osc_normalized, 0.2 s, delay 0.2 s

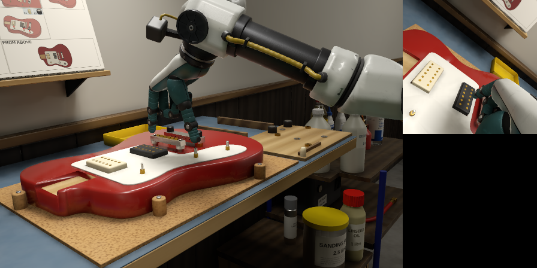R 586 -234 106, 0 0 -100, 87 -49 0, 71, tips 15 -11 123, 15 105 124, 6 44 75, -10 40 66, -22 39 60. Base. Camera 343 369 258, 29 -93 -24, -96 -29 -4

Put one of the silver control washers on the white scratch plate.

[-0.068, -0.103, -0.008, -0.002, -0.002, -0.073, 0.09, 0.001, 0.036, -0.031, 0.000, -0.054, -0.062, 0.000, 0.000, 0.000, 0.000, 0.000, 0.000, 0.000, 0.000, 0.000, 0.000, 0.000, 0.000]
